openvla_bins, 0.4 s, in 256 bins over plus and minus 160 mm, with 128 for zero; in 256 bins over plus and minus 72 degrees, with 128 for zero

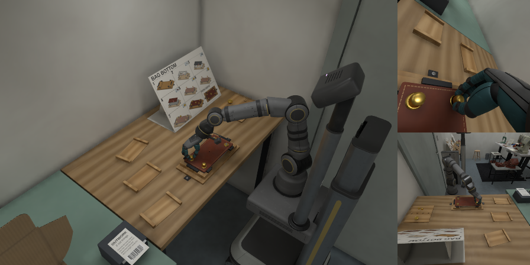R -32 104 1338, 0 76 65, -97 16 -19, 9, tips 11 26 104, 20 48 106, 5 48 105. Base. Camera 1006, 1 -76 -65

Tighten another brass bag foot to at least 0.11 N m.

128 128 129 127 181 172 0 128 128 128 128 128 128 128 128 128 128 128 128
